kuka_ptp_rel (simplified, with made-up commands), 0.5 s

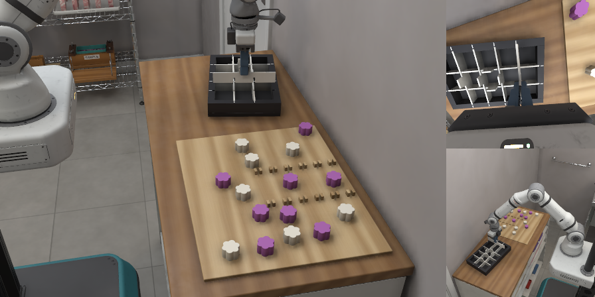R joints -13 40 96 0 44 25, 615 128 108, 0 -1 -100, -19 -98 1, 3. Torso joints 544. Base. Camera 325 -1080 723, 15 80 -57, 98 -19 -1

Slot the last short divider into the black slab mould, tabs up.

PTP_REL {A1 -0.38, A2 0.53, A3 -0.19, A4 -0.04, A5 -0.33, A6 0.40}
GRIP(0.3)
